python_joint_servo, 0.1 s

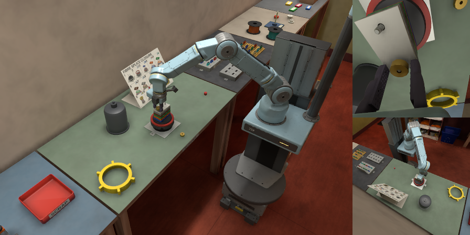R joints 47 45 0 77 -19 68 -61, 476 -446 148, 0 0 -100, 8 100 0, 35. Torso joints 518. Camera 1303 264 1040, -61 -45 -66, -60 80 0
arm.servo_j([0.819, 0.786, -0.001, 1.342, -0.329, 1.188, -1.062])
arm.gripper.move(0.035)
torso.move(0.518)

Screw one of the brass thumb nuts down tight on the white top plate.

arm.servo_j([0.894, 0.782, 0.114, 1.356, -0.425, 1.192, -1.469])
